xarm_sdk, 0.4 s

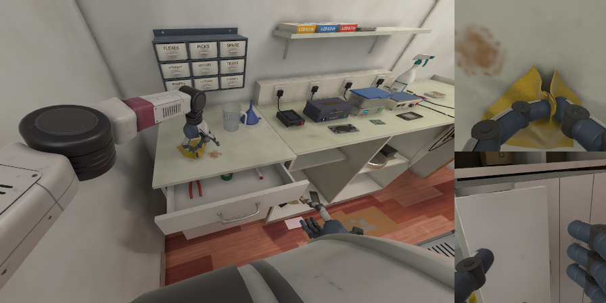R 348 -389 44, 90 0 -44, -44 0 -90, 69, tips 0 -44 145, 23 43 146, 0 42 146, -23 42 146. L 692 -27 163, 10 3 -99, -28 96 0, 0, tips 0 28 144, 23 -88 140, 0 12 139, -23 -87 140. Camera 176 -21 607, 71 -19 -68, -26 -97 0
right.set_servo_cartesian([348.3, -389.1, 44.3, -115.8, 0.1, -89.9])
right.set_gripper_position(464)
right.move_thumb(0.0, -44.0, 145.0)
right.move_index(23.0, 42.7, 146.4)
right.move_middle(0.0, 42.5, 146.3)
right.move_ring(-23.0, 42.4, 146.4)
left.set_servo_cartesian([691.6, -26.7, 163.4, -179.8, 6.0, -164.0])
left.set_gripper_position(0)
left.move_thumb(0.0, 27.9, 143.8)
left.move_index(23.0, -87.9, 139.6)
left.move_middle(0.0, 11.7, 139.4)
left.move_ring(-23.0, -87.5, 139.9)

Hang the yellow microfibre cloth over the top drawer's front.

right.set_servo_cartesian([348.3, -389.3, 43.5, -116.0, 0.1, -89.8])
right.set_gripper_position(473)
right.move_thumb(0.0, -45.1, 144.8)
right.move_index(23.0, 42.9, 146.2)
right.move_middle(0.0, 42.8, 146.3)
right.move_ring(-23.0, 42.8, 146.4)
left.set_servo_cartesian([662.6, -43.0, 220.6, -179.8, 9.0, -167.8])
left.move_thumb(0.0, 19.9, 142.1)
left.move_index(23.0, -77.3, 144.8)
left.move_middle(0.0, 14.5, 138.8)
left.move_ring(-23.0, -76.8, 145.2)
